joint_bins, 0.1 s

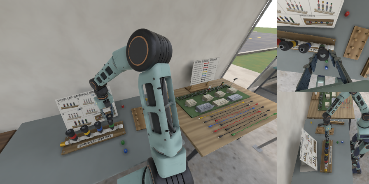R joints 7 28 35 107 -21 51 -166, 464 164 209, 0 0 -100, 40 -92 0, 47. Torso joints 406. Base. Camera 1 106 755, 74 -27 -62, -34 -94 0

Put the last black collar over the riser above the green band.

131 130 132 129 125 128 130 66 128 128 128 128
